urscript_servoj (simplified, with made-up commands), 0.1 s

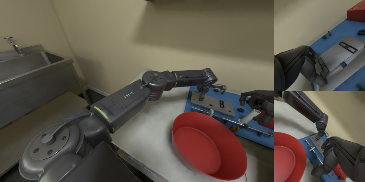R joints 122 46 -102 113 91 -62 40, 502 -100 220, 0 0 -100, 87 50 0, 31, tips 13 9 91, 13 70 91, 6 37 63, -8 34 55, -18 32 50. L joints 90 3 -98 40 75 -52 54, 735 15 61, 2 -19 -98, -100 -10 0, 31, tips 13 -9 91, 13 -70 91, 5 -36 63, -8 -33 56, -18 -33 50. Torso joints 600. Base. Head 41 40. Camera 119 54 479, 58 49 -65, 65 -76 0
right: servoj([2.1217, 0.8005, -1.7848, 1.9668, 1.5884, -1.0816, 0.7032])
right: rq_move(157)
right: set_thumb([0.013, 0.009, 0.091])
right: set_index([0.013, 0.070, 0.091])
right: set_middle([0.006, 0.037, 0.063])
right: set_ring([-0.008, 0.034, 0.055])
right: set_little([-0.018, 0.032, 0.050])
left: servoj([1.5716, 0.0570, -1.7098, 0.6901, 1.3028, -0.9016, 0.9393])
left: rq_move(157)
left: set_thumb([0.013, -0.009, 0.091])
left: set_index([0.013, -0.070, 0.091])
left: set_middle([0.005, -0.036, 0.063])
left: set_ring([-0.008, -0.033, 0.056])
left: set_little([-0.018, -0.033, 0.050])
set_torso([0.600])
set_base([0.000, 0.000, 0.0000])
set_head([0.7069, 0.7064])

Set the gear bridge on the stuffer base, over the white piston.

right: set_middle([0.005, 0.037, 0.063])
right: set_little([-0.018, 0.033, 0.050])
left: servoj([1.5326, 0.0604, -1.7199, 0.6933, 1.2745, -0.8672, 0.9599])
left: rq_move(155)
left: set_thumb([0.012, -0.009, 0.091])
left: set_ring([-0.009, -0.033, 0.056])
set_base([0.000, 0.000, -0.0001])
set_head([0.7053, 0.7060])
